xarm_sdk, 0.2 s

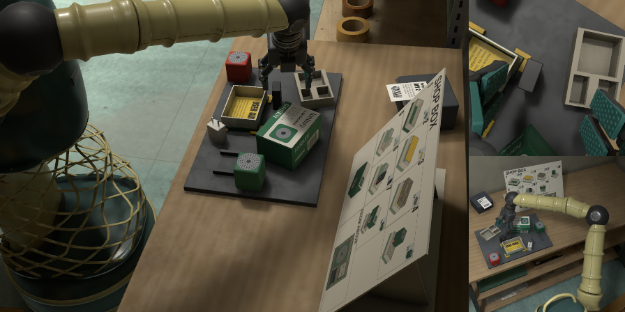R 780 -170 113, -4 33 -94, 100 6 -3, 84. Camera 813 -1223 928, -12 70 -71, 99 7 -10
arm.set_servo_cartesian([779.9, -169.7, 112.9, -178.3, -19.1, 92.7])
arm.set_gripper_position(639)

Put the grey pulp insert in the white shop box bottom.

arm.set_servo_cartesian([824.5, -158.3, 112.4, -179.5, -26.2, 96.9])
